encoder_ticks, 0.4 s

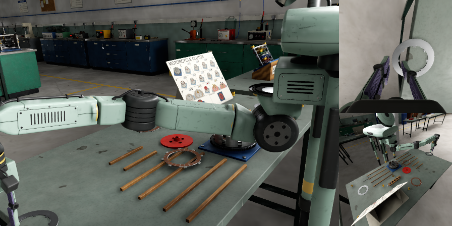R joints -16 99 -88 45 95 -98 73, 754 432 45, 0 0 -100, -19 -98 0, 30. Torso joints 609. Base. Camera 192 776 468, 38 -87 -31, -92 -38 -4
1862,3179,1047,2564,3132,934,2878,30,609,0,0,2048

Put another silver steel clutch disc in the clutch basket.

1875,3152,1046,2593,3117,956,2892,30,609,0,0,2048
